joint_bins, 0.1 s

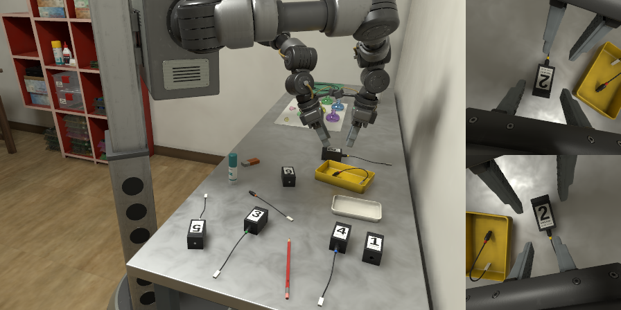R joints 97 18 -126 77 -55 24 9, 570 -189 79, -15 12 -98, 60 80 1, 34. L joints 83 -10 -107 85 -57 -31 145, 516 -136 70, 41 -28 -87, -56 -83 0, 60. Torso joints 764. Base. Camera -139 -1028 512, 31 85 -43, 94 -34 0

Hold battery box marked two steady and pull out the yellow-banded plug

124 127 133 123 123 125 123 79 127 128 127 127 129 128 127 138 130 128 128 128
